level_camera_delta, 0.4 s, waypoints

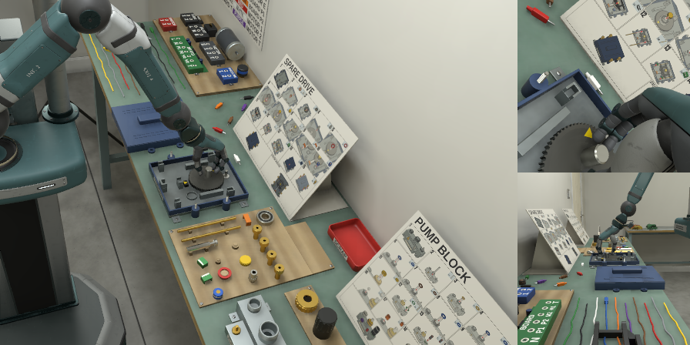R -11 1068 1173, 0 99 -12, 86 6 50, 31, tips 15 24 124, 23 70 125, 6 70 125. Base. Camera 1109, 8 67 74, 99 -12 0

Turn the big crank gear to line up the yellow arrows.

R507495501499531539501t500500500i500500500m500500500 B500500500
